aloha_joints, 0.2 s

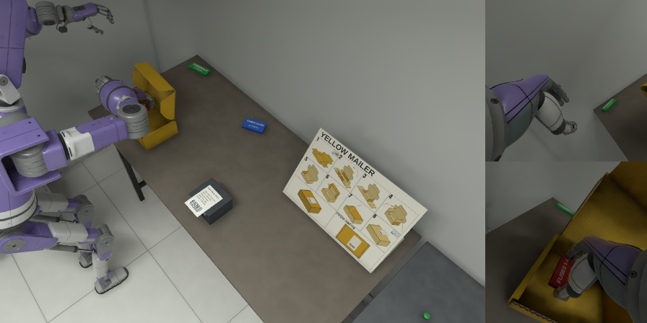R joints 106 7 -102 95 41 -82 99, 504 91 860, 0 0 -100, 100 -3 0, 71, tips 15 8 124, 21 95 127, 4 93 126, -12 92 121. L joints 71 81 -30 120 53 -50 41, 556 329 1121, 50 -4 -87, -86 7 -50, 45, tips 15 -17 124, 21 -77 125, 4 -77 126, -13 -77 121. Torso joints 421. Base. Camera 114 -1058 2026, 38 45 -81, 76 -65 0
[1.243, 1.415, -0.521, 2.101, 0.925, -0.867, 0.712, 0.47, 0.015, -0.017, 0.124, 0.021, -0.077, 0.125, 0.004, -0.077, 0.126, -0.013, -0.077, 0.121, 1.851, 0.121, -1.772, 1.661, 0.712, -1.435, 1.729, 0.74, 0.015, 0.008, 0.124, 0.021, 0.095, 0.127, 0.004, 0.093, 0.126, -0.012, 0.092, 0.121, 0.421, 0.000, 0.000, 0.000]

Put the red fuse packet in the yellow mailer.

[1.240, 1.416, -0.522, 2.101, 0.923, -0.864, 0.713, 0.47, 0.015, -0.016, 0.124, 0.021, -0.076, 0.125, 0.004, -0.076, 0.125, -0.013, -0.078, 0.121, 1.796, 0.111, -1.812, 1.611, 0.653, -1.384, 1.746, 0.59, 0.015, 0.018, 0.124, 0.021, 0.094, 0.127, 0.004, 0.087, 0.125, -0.012, 0.089, 0.121, 0.422, 0.000, 0.000, 0.000]
